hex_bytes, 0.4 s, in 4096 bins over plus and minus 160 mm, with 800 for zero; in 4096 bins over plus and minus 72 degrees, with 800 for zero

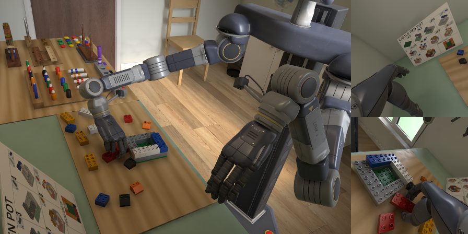R -136 686 774, 0 100 0, 73 0 -68, 40, tips 15 19 125, 24 73 126, 6 74 125, -10 40 66, -22 39 59. L 170 430 431, 0 100 0, 74 0 67, 96, tips 15 12 123, 21 -106 124, 4 -106 125, -13 -107 122, -28 -104 102. Base. Camera 718, 7 55 83, 99 -12 0

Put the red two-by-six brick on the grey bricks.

7F980482B800800800D9480182F7EF8017C58028007CB801800800800800800800800800800800800800000800800800800800800800800800800800800800800800800800800
